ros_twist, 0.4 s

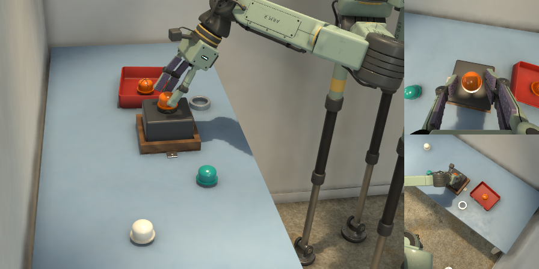R 718 -102 121, 55 -12 -83, -21 -98 0, 56. Base. Camera 1318 906 768, -48 -69 -54, -84 55 4

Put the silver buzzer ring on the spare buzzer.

twist: {linear: {x: 0.000, y: 0.000, z: 0.016}, angular: {x: -0.01, y: 0.04, z: 0.05}}
gripper: {position: 0.060}
cmd_vel: {linear: {x: 0.000, y: 0.000}, angular: {z: 0.000}}
